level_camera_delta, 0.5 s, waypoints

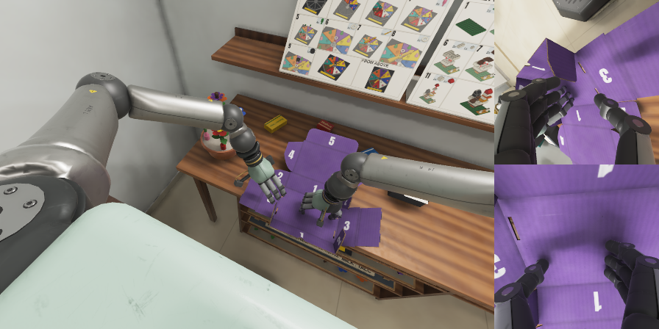R 264 719 301, 1 100 8, -91 -2 40, 82, tips 0 -51 145, 23 49 147, 0 49 147, -23 49 147. L 90 639 343, 44 85 -28, -34 45 83, 49, tips 0 35 146, 23 -32 147, 0 -32 147, -23 -32 147. Base. Camera 1500, 0 81 58, 100 0 0

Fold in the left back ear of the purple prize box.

R500511499500501497503t500497499i500513500m500500500r500500500 L482539575521551506487t500493499i500505500m500505500r500505500 B500500500
